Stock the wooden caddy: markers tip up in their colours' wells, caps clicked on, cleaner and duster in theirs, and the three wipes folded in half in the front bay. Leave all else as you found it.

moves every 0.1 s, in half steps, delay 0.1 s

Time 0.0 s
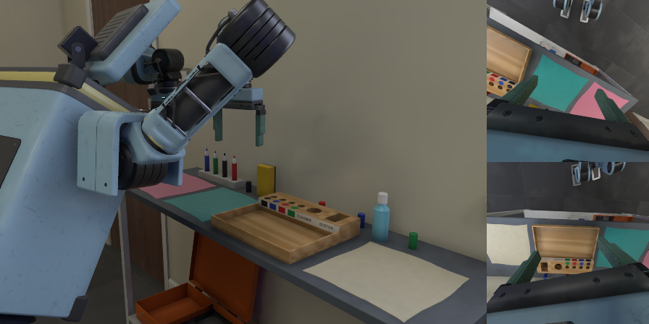C513 R497549500500600500419500559110e505491422 L447554556500600499419500559110e378511589

hold
B504500497
B515500489
B529500478
B543500468
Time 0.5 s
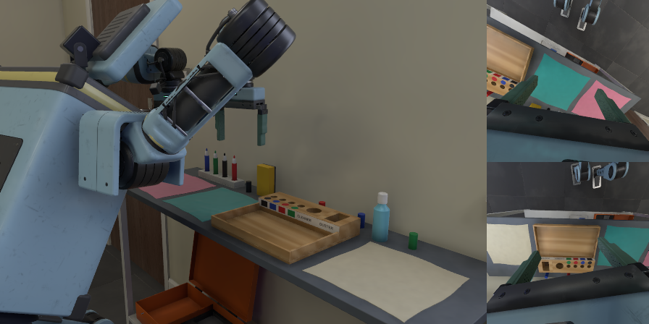C513 R500548500500600501421500561110e505491423 L451554558500600500420500560110e381511591

B552499460
B558498456
B559498455
B556499457
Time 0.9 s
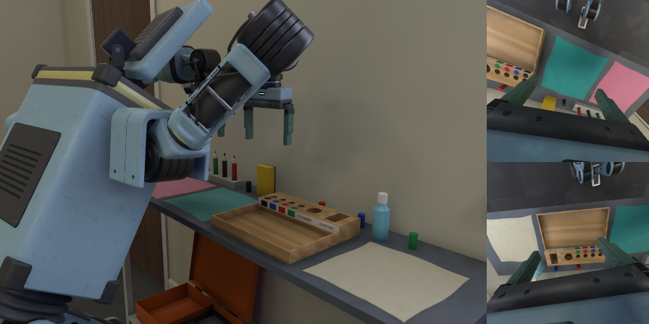C513 R518549505500600500429500570110e513491426 L477554568500600499428500570110e409511607

B550499462
B540499469
B527499479
B513500490
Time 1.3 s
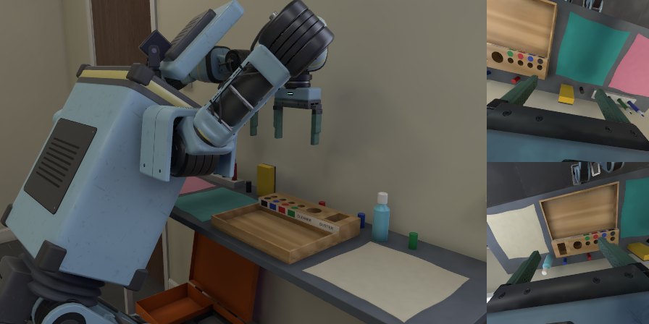C513 R534549506500600500437500577110e521491429 L500555574499600499436500577110e439511621

hold
hold
hold
hold
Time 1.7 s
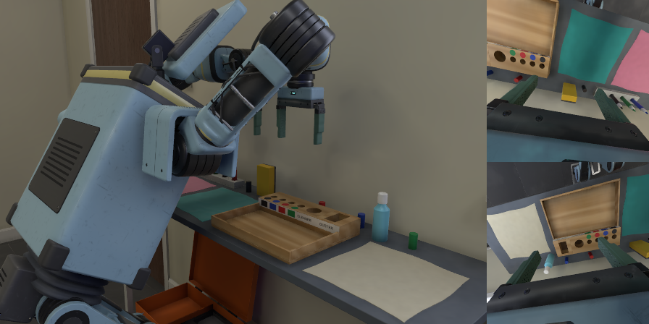C513 R535548506500600500437500578110e522491430 L501554574500600500437500578110e443511623

hold
hold
hold
R503504507 L494502509
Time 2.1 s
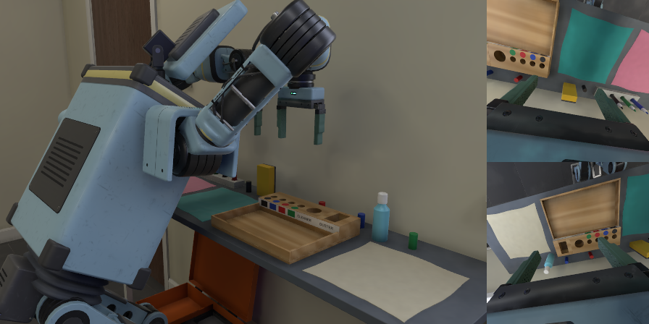C513 R535549506500600500437500578110e522491430 L502554574499600500437500578110e443511623

R507512514500500498494 L490506520500500498494
R510518522 L483512531503500496500
R512524529503500496490 L477514542503500496490
R519530537505500497500 L471518553503500496500
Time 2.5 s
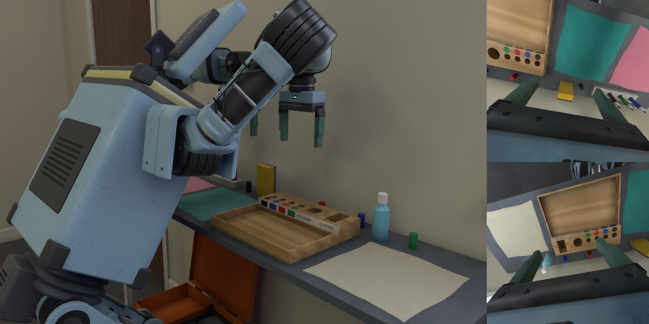C513 R537552510501600501437500578098e523490432 L499556579501600501437500578098e440512626

R522536543505500497493 L467522563505500495493
R525538548503500495500e532506543 L463524570506500493500e438514544
R525538550503500495493e536514542 L461522572505500495493e432516541
R525540550505500495500e539522541 L461522574505500495500e431520539
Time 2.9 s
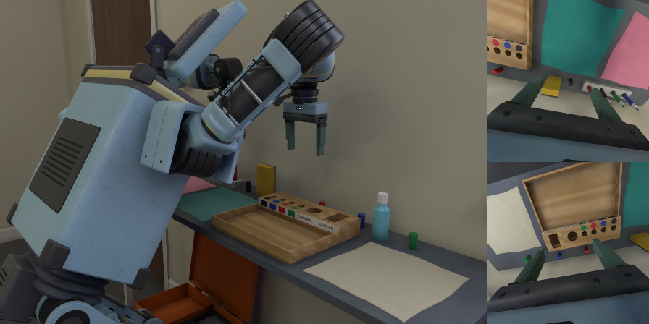C513 R541560519504600503437500578084e528490441 L491561593506600504437500578084e428516635

R523540550505500495494e537522540 L463524572505500495493
R523540550505500495500e536526542 L461522572505500495500
R525540550504500493493e534526544 L461524572505500495493
R525540548504500493500e534532542 L461524572506500493500
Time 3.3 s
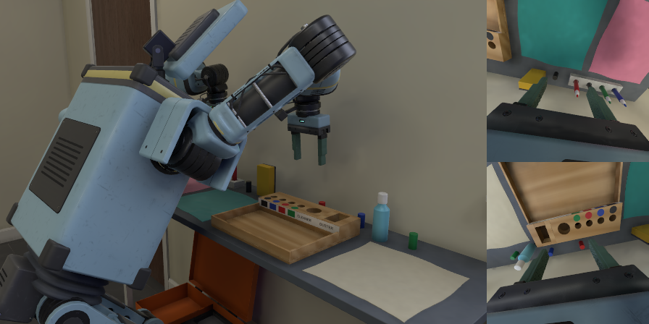C513 R546569531508599507437500578071e536495450 L482566609510599508437500578070e413521643

R525540548505500495493e535536540 L461522572506500493493
R525542548505500495500e532536541 L463524572505500495500
R523542546505500495493e531542539 L467528571505500495492
R522546541503500496500e532550535 L471536572505500495500
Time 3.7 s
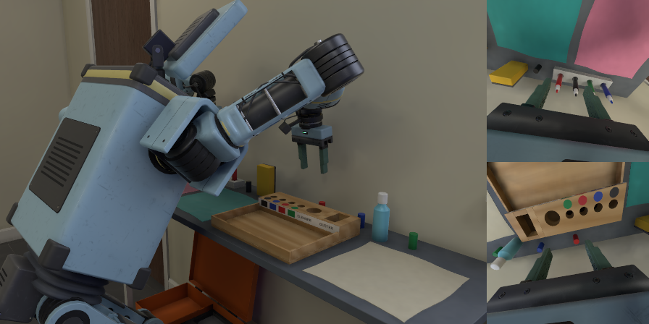C513 R551578541512599509437500578057e543502460 L474571625515598511437500578056e397527647

R521550537503500496492e526544534 L476540569505500495493
R518552530e520538531 L483542566
R516552524500500500496e521546527 L487544563503500496495
R512548519500500500500e516538520 L489540553503500496500
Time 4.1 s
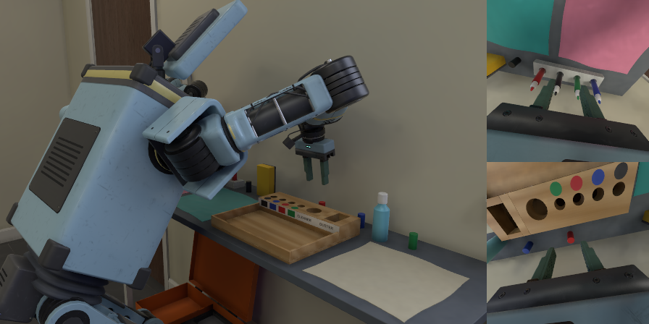C513 R556589549514598511437500578044e549512468 L469580640518597514437500578043e385534648

R511542515e511528518 L493534544503498496500
R508530510e508522512 L494526531
R505518507e505514507 L496516522502500498500
R501508504e504510503 L498508510
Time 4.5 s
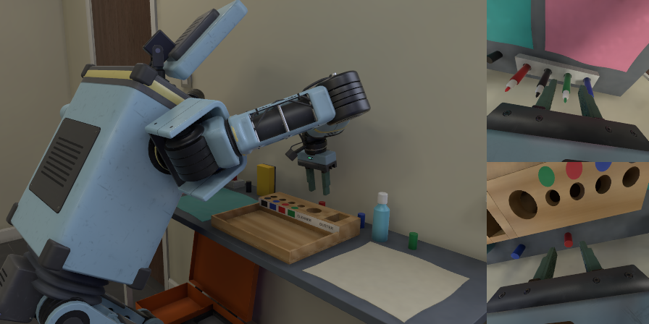C513 R558597552514599511437500578044e552519472 L467587648520597516437500578043e379538648

R500502500500500500497e502506500 L500502502500500500497
Re500500498 L500500500500500500500
R500500500
hold
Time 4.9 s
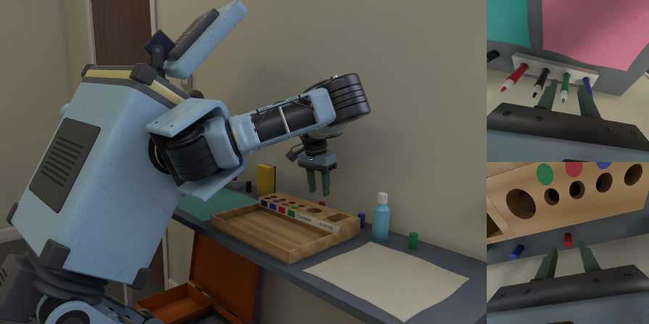C513 R558598552514598511437500578041e552521472 L467588649520597516437500578040e379539648

L500500500
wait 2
R502510500 L507508506
R505520503500500500497 L514518511500500500497
R509530506 L520530514
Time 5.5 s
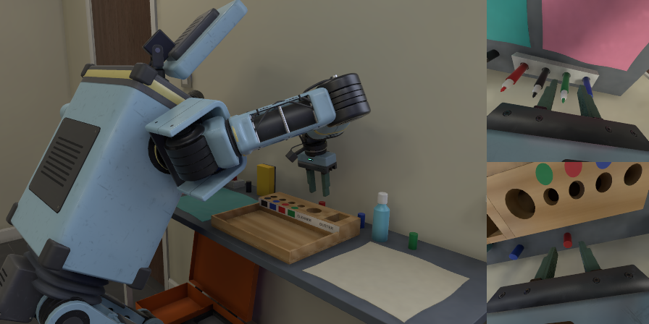C513 R558599552514598511437500578041e552521473 L467589650520597516437500578040e379539648

R509536506e507526504 L523534515
R509538506e509534506 L523536517
R509536506e506526509 L523534517
R507530506e503512507 L520530514
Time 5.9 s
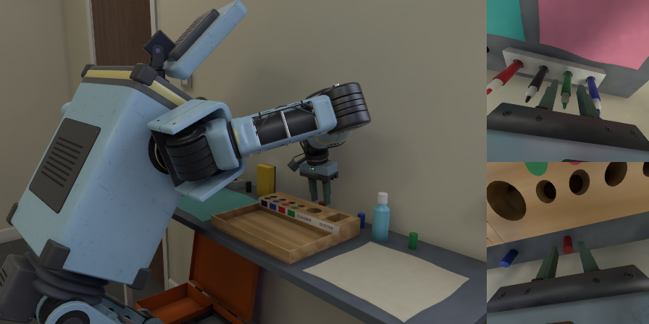C513 R560606553513599511437500578038e554526475 L472596653520597516437500578037e384541649

R505524503500500500497 L514522511500500500497
R504512503 L507512506
L504504503
hold
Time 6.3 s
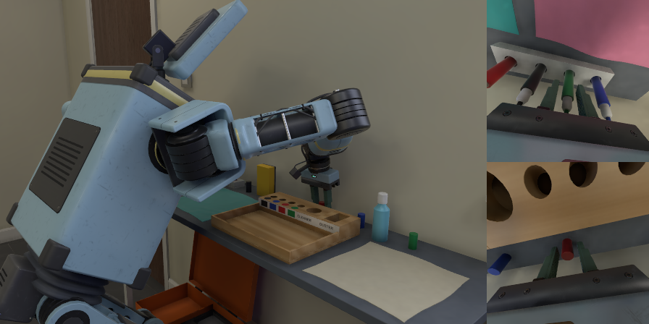C513 R561611554513599511437500578035e554528477 L475601656520597516437500578034e387542649

hold
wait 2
R500500500500500500478 L498500500500500500481
hold
hold
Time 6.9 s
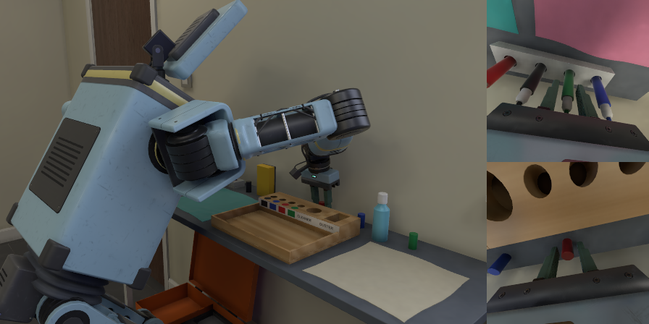C513 R561611554513599511437500578034e554528476 L475601656520597516437500578027e387543649

L500500500500500500492
hold
hold
R500500500500500500490 L500500500500500500504
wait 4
R500496500 L500492500
R500492500 L500482500
R500486500 L500470500
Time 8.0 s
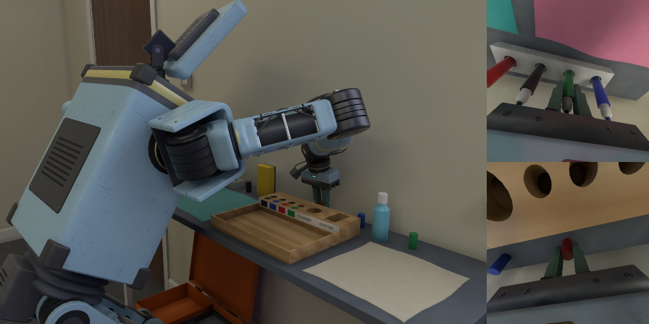C513 R561611554513599511437500578019e554528476 L475600656520597516437500578019e387542649

R500482500 L500464500
R500476500 L499458496
R498472500 L498456489
R498468500 L493458476500502500500
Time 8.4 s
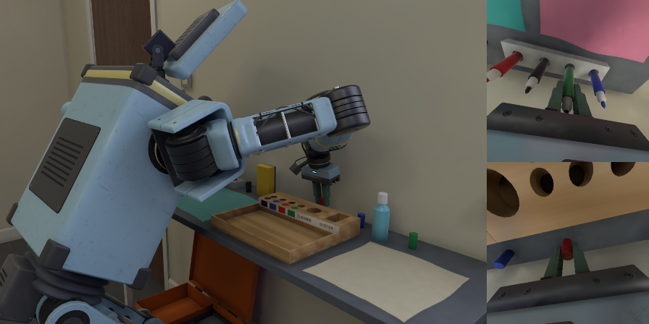C513 R561607554513598511437500578019e554526476 L475593655520597516437500578019e387540649

R500466498 L484466460500506500500
R500462498 L477476440500508500500
R500458498 L474484425500510500500e482488496
R501458496 L482488419500510500500
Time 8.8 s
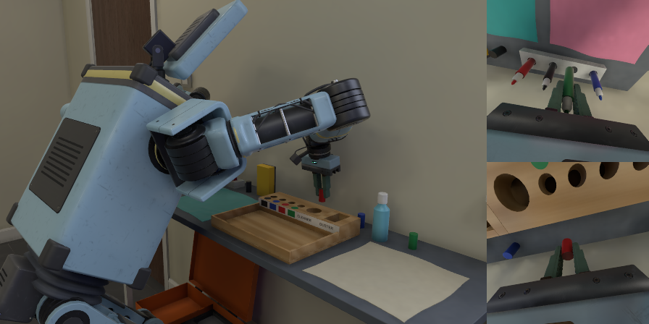C513 R561599554513599511437500578019e553522474 L472585647521597515440500580019e384538648

R500464490 L498490420500510500500
R502470482500494500500 L523494425500514502500
R503476476500488500500 L543498427498516502500
R504482468500486500500e502504460 L552502427498516500500e570484496
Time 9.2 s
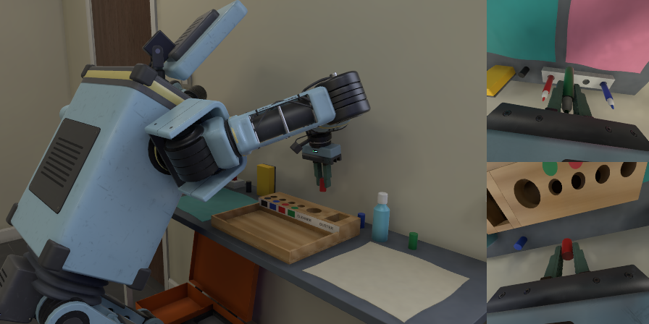C513 R561591552513598511436500577019e552519471 L472583629522597514448499585019e388535648

R506486462500486500500 L554500427500516500500e579484494
R506488458500486500500 L556498428500516500500e582488490
R504488458500484500500 L556500428500516500500e578488487
R504488458500484500500 L555500430500516498500e577486481
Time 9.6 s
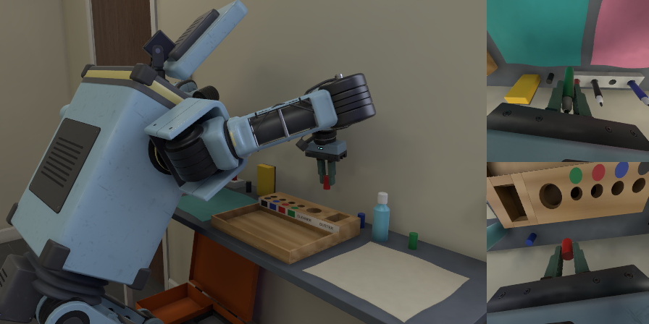C513 R562588544512598513428500569019e552520461 L484583613523597511458500591019e405532647

R504490458500486502500 L556500428500516498500e580492476
R504490458500486502500 L556500428498516500500e579494471
R505490456498484500500 L553500429498516500500e576492467
R504488458500484500500 L553498429500516500500
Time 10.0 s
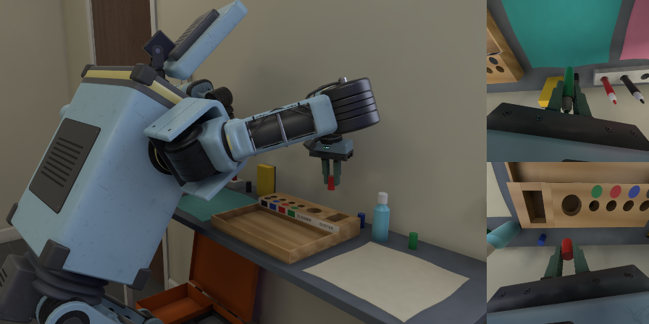C513 R563585535510598514420499560019e551522450 L496583598524597508470500595019e423530642

R504490458500486500500 L553500429500516500500
R505490456500486500500 L554500427500516500500
R504490458500484500500 L556500428500516498500
R504488458500484500500 L555500430500516498500
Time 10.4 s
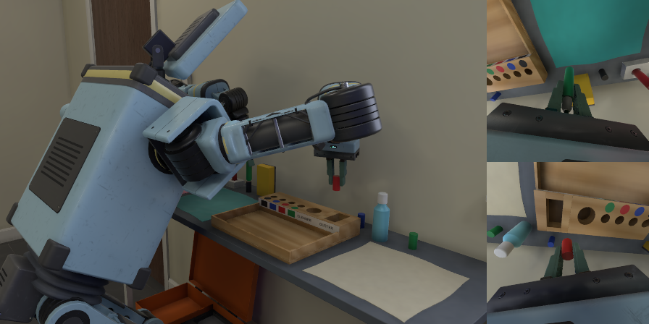C513 R565583525509598515414500550019e549524440 L508583582525597505482500598019e440529633

R504488458498486500500 L553500429500516500500
R504490458498486500500 L553500429500516500500e557498442
R505490456500484500500 L554500427498514498500e553498439
R505488456500484500500 L553498429498514498500
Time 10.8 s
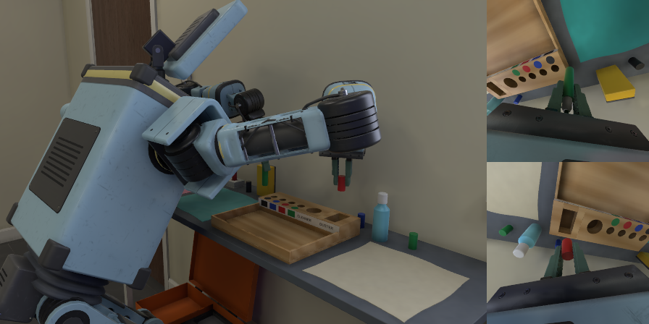C513 R566580516507598516408500540019e546527432 L521583566525597502494500600019e454529621

R504488462500486500500 L550498433500516500500
R501494476500490502500e496534479 L542504443500512500500
R502498488e504540491 L533506456500508498500
R503500495 L529506467500506498500
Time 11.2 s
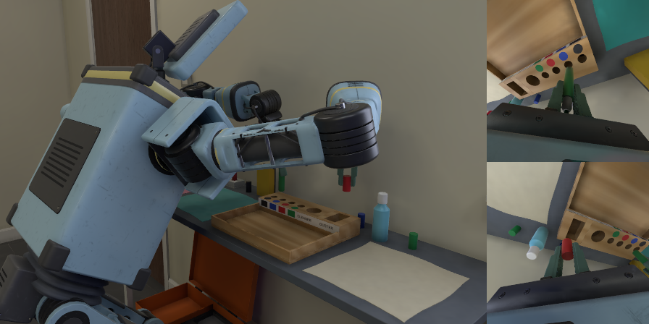C513 R567578508505598517405500530019e543532425 L532583552525597499504500600019e464530608

L516504481
hold
hold
L500500500
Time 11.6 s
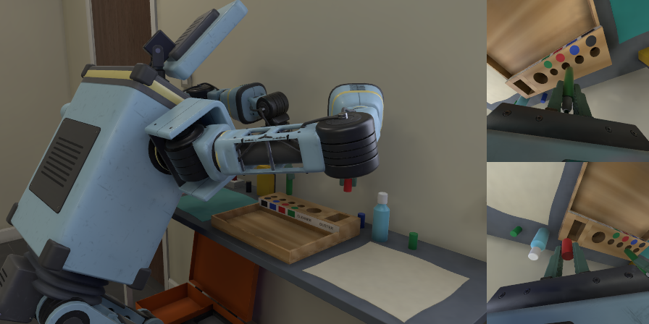C513 R567578507505598517405500530019e543535425 L536584547526597498507500600019e467531603

R500502500
hold
hold
Re500498500 Le500496500
